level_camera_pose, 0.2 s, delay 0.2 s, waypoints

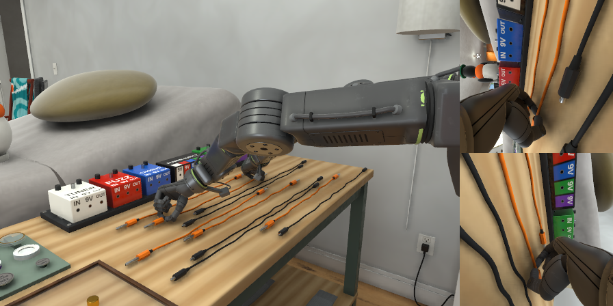R 91 372 1100, 40 77 50, -78 1 62, 0, tips 15 30 90, 16 46 92, 5 36 60, -8 34 53, -18 33 48. L -169 372 781, -42 77 -49, 76 0 -65, 0, tips 15 -30 91, 16 -45 92, 6 -36 59, -8 -33 52, -18 -33 47. Base. Camera 1135, 0 25 97, 100 1 0
R523593525540577550422501562000t500500500i500500500m500500500r500500500l500500500 L458593445458577451576500435000t500500500i500500500m500500500r500500500l500500500 B500500500

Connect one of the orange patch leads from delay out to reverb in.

R527577522t500502499i500497499m500500497r500500498l500500498 L462577442459577451577500436000t500496499i500504498m500500497r500499498l500499499
